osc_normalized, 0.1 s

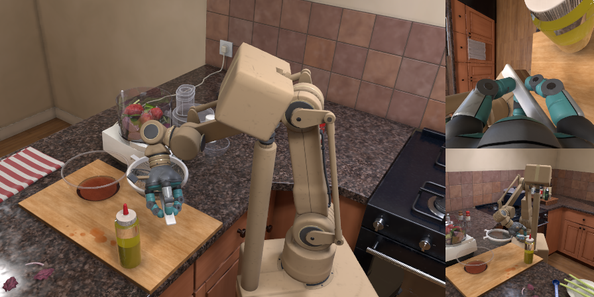R 82 414 1068, -72 -10 -68, 68 9 -73, 19, tips 0 -18 118, 18 10 119, -18 10 119. Camera -832 458 1842, 83 -17 -53, -17 -98 5

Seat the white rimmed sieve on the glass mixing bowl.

[0.040, 0.087, 0.086, 0.012, 0.019, -0.038, 0.94, 0.000, 0.000, 0.000, 0.000, 0.000, 0.000, 0.000, 0.000, 0.000]
